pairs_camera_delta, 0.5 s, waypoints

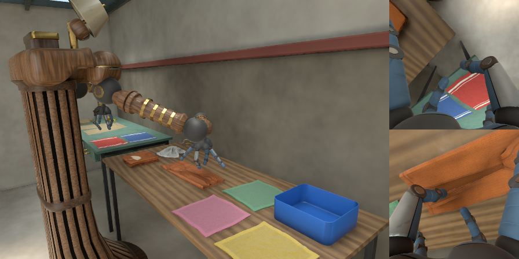R 46 216 1587, 3 98 21, 48 -20 85, 50, tips 0 -35 179, 146 0 157, 0 35 179, -142 0 161. L -728 -17 2085, 4 98 22, -82 15 -55, 44, tips 0 32 179, 144 0 159, 0 -32 179, -146 0 158. Base. Camera 649, -4 -98 -22

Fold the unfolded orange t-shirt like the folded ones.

R: position x=-27 y=-6 z=+26 rotation rx=+0.1 ry=-10.8 rz=-2.6 grip=-24 thumb thumb_x=+0 thumb_y=+13 thumb_z=-5 index index_x=-5 index_y=+0 index_z=+4 middle middle_x=+0 middle_y=-19 middle_z=-7 ring ring_x=+1 ring_y=+0 ring_z=+0 | L: position x=+0 y=+0 z=+0 grip=+1 thumb thumb_x=+0 thumb_y=+0 thumb_z=+0 index index_x=+3 index_y=+0 index_z=-2 middle middle_x=+0 middle_y=+0 middle_z=+0 ring ring_x=+1 ring_y=+0 ring_z=+1
